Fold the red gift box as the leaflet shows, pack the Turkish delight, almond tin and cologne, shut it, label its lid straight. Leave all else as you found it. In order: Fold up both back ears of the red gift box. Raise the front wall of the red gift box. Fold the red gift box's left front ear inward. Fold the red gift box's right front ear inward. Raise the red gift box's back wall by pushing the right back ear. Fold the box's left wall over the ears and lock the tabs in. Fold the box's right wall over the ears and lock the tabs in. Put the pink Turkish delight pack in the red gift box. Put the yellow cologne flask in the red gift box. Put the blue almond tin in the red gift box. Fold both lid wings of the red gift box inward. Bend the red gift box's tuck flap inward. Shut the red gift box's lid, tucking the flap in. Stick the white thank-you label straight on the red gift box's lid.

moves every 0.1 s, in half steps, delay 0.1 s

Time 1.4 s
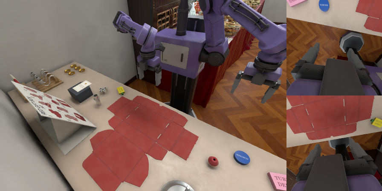C542 R500597389500600500423500563094e466544466 L598597350500600500423500563094e574522428

hold
R500496500 L500496500
R500484500e500484500 L500484500e500484500
R500466500e500466500 L500466500e500466500
R500448500e500450500 L500448500e500452500
R500436502e504444501 L500436502e502446502
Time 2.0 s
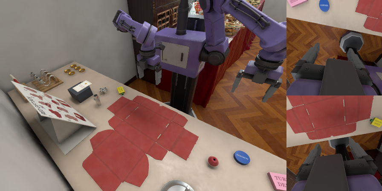C542 R500593389500600500423500563094e466539466 L598594350500600500423500563094e574517428

R500438502e502444500 L500438502e502446502
R500442500e502446500 L500442500e502446502
R500450500e500448500 L500448500e500448500
R500450500e500448500 L500450500e500448500
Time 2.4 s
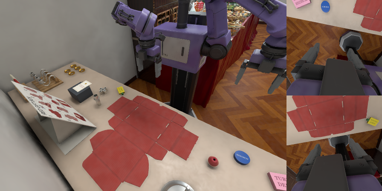C542 R500583389500600500423500563094e467529466 L598583350500600500423500564094e574508429

R500450500e500448500 L500450500e500448500
R500448500e500448500 L500448500e500448500
R500454500e498452500 L500454500e498448498
R500468500e496460497 L500468500e497456495
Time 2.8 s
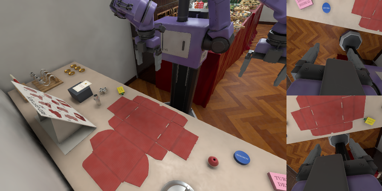C542 R500574389500600500423500563094e467520466 L598574350500600500423500564094e574499429

hold
hold
hold
hold
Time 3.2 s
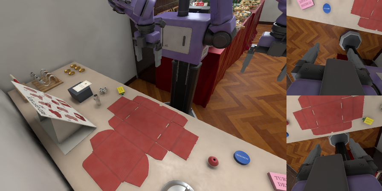C542 R500571389500600500423500563094e466518466 L598571350500600500423500564094e574496428

hold
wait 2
L498504502502500498500
L493518503505498497500e505500493
L487536508511494494500e510498485
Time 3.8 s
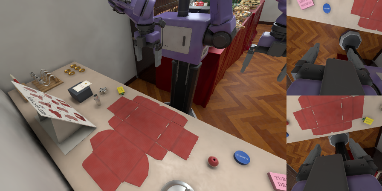C542 R500571389500600500423500563094e466518466 L597572350500600500423500563094e574496428

L478558515516492488500e516496476
L466578521521490483500e520494465
L453592529522492477500e525494457
L442600536520494475500e532496450
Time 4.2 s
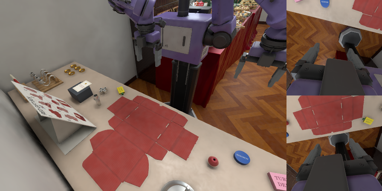C542 R500571389500600500423500563094e466518466 L593582353508599511420500560094e577495422

L429602544514496474500e536498447
L416598550508500477500e539500443
L402590556498504484500e541502444
L390578560493508493500e545504444
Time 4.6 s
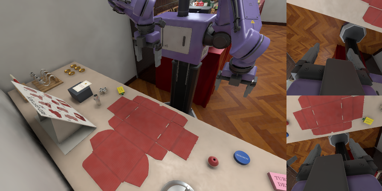C542 R500571389500600500423500563094e466518466 L581600360523595519419508559094e583495413

L377562564486510502500e547506446
L370544567482510511500e548508449
L368526569481508521500e548510453
L372510568483506530500e545510458
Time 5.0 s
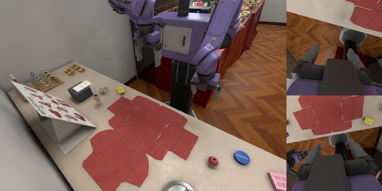C542 R500571389500600500423500563094e466518466 L560611371524597510423513562094e590496404

L383496565487504532500e542510464
L402488558491502531500e535510469
L424486547494500525500e528510476
L448488533497500520500e521508483
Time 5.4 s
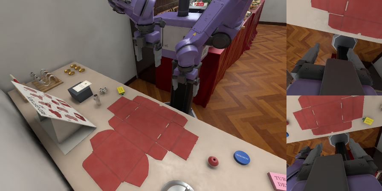C542 R500571389500600500423500563094e466518466 L540610382507600501423505564094e595498399

L471492518e514504490
L489496506499500506500
L498498502
hold
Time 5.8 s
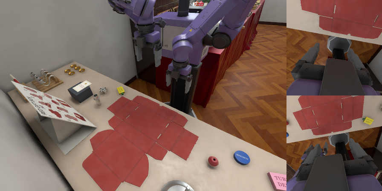C542 R500571389500600500423500563094e466518466 L535609385500600500423500564094e597498398

hold
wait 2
R494504501500502502500
R486508502497506506500
R475514502495510509500
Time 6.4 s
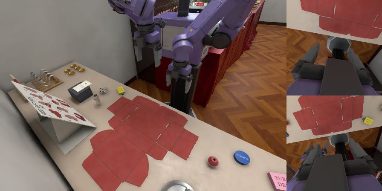C542 R499572389499600499423500564094e466518466 L535609385500600500423500563094e597498398

R465520503492516513500e482504511
R455526503491520517500e478508515
R443532505487524520500e473510518
R432536506482524524500e468510525
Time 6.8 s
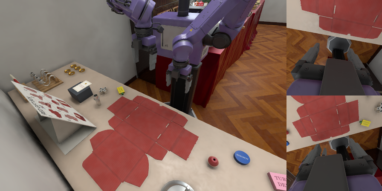C542 R492576390489599494431497572094e463519469 L535609385500600500423500564094e597498398

R424538507476522525500e462510535
R422536504470508526500e457512542
R429530499466484527500
R444518494464448527500
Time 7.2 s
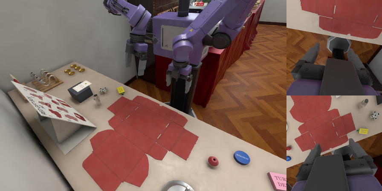C542 R479582390474594479436499577094e455521476 L535609385500600500423500564094e597499398

R467502489465414531500
R494486487466390537500
R518474487465380545500e459514585
R539462486456388548500e470510580
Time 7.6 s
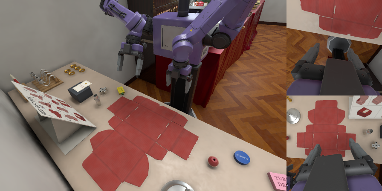C542 R476581388478581445405494529094e446524490 L535609385500600500423500564094e597499398

R554454478448412539500e484502566
R565452469443444514500e498492542
R564458465449470488500e511480520
R561468469462484470500e517472505
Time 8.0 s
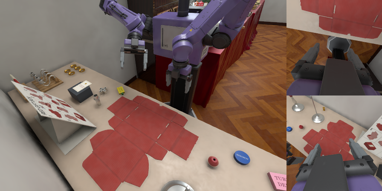C542 R485573383496557418402483493094e445523498 L535609385500600500423500564094e597499398

R560480477473488462500e523470497
R561492485484488457500e523470493
R561502497492486456500e527470494
R561514509503482456500e527470494
